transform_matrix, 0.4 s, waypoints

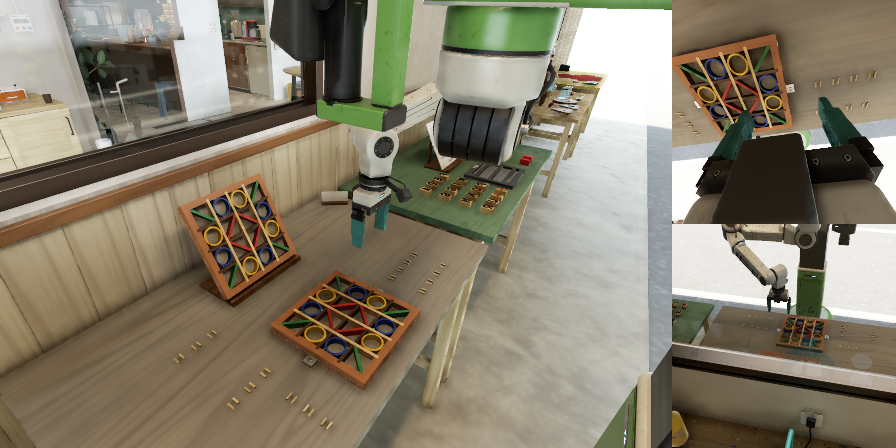R 554 -90 180, 0 2 -100, 1 -100 -2, 94. Base. Camera 175 571 650, 51 -70 -51, -80 -60 2
matrix: 1.000 0.009 -0.004 0.554 0.009 -1.000 0.017 -0.090 -0.004 -0.017 -1.000 0.180; gripper: 0.094
base: 0.000 0.000 0.000

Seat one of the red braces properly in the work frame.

done
